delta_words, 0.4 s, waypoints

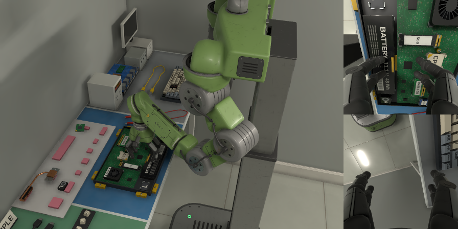R 248 1029 1726, 0 100 0, -87 0 49, 126, tips 18 -74 147, 18 74 147, -18 74 147, -18 -74 147. L -92 1074 1110, 3 100 0, -97 3 26, 66, tips 18 40 146, 18 -42 145, -18 -42 145, -18 40 147. Base. Camera 1109, 1 62 79, 100 -2 0

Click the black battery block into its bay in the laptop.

R left 2 away 1 tipaway 0r500500500 L right 2 down 4 near 1 tipleft 1 close 4t500500500i500504503m500503503r500500500 B500500500
